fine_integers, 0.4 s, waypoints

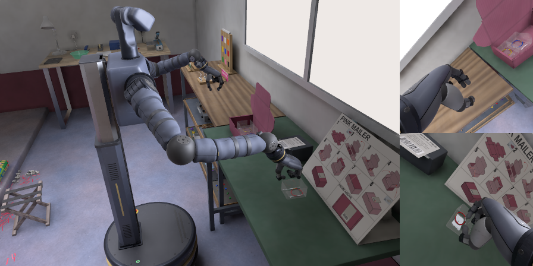R 571 -480 852, 0 0 -100, 100 2 0, 9, tips 17 30 107, 18 64 108, 6 44 75, -10 40 66, -21 39 60. L 495 290 972, 0 0 -100, -99 16 0, 29, tips 15 -24 124, 23 -69 125, 7 -69 125, -10 -40 66, -22 -39 59. Base. Camera 55 -1359 1601, 18 86 -47, 97 -23 -6
57061,-48039,85246,-21935,-22481,-19,869,1728,2992,10675,1794,6362,10781,641,4359,7476,-1023,3976,6586,-2110,3943,5950,49547,28988,97177,20287,-23930,-8,2924,1543,-2448,12379,2327,-6871,12500,658,-6874,12514,-1031,-3988,6606,-2176,-3878,5941,0,0,0

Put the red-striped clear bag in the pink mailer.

56676,-48052,80077,-21933,-22477,-17,874,1757,2992,10737,1749,6416,10774,648,4359,7492,-1029,3974,6576,-2118,3945,5938,49561,28984,97168,20286,-23930,-9,2923,1545,-2457,12380,2328,-6838,12498,611,-6863,12521,-1036,-3982,6597,-2150,-3873,5944,-2,0,-3
